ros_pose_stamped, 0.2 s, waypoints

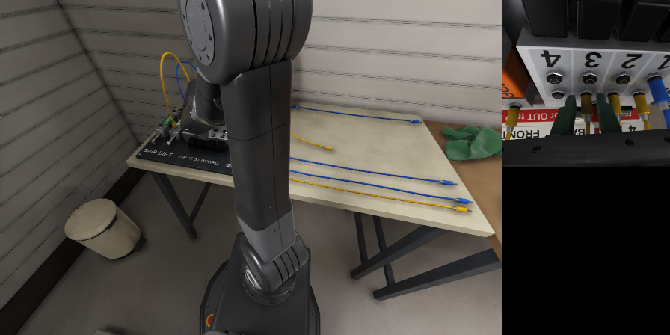R 489 289 76, 62 10 -78, -16 99 -1, 26. Base. Head 13 48. Camera -93 19 506, 65 15 -74, 23 -97 0
pose: {position: {x: 0.4895, y: 0.2885, z: 0.0760}, orientation: {x: -0.077, y: 0.939, z: 0.024, w: 0.333}}
gripper: {position: 0.0263}
base: {forward: 0.0000, left: 0.0000, turn_left: 0.000}
head: {pan: 0.228, tilt: 0.839}

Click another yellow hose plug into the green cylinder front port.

pose: {position: {x: 0.4802, y: 0.2871, z: 0.0813}, orientation: {x: -0.077, y: 0.939, z: 0.024, w: 0.333}}
base: {forward: -0.0002, left: -0.0001, turn_left: 0.000}
